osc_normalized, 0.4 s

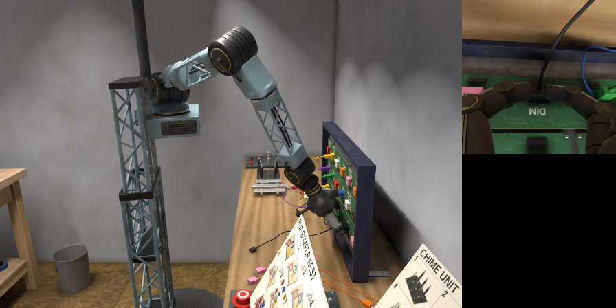R 657 -390 100, 54 -4 -84, 12 99 3, 13, tips 0 -20 157, 30 127 155, 0 17 159, -30 125 156. Base. Camera 187 -1568 753, 7 96 -28, 100 -9 -5

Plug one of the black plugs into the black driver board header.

[-0.068, 0.007, 0.010, 0.007, 0.002, 0.003, 0.50, 0.000, -0.219, 0.096, 0.000, -0.013, 0.016, 0.000, 0.297, 0.160, 0.000, -0.023, 0.031, 0.001, 0.000, 0.002]
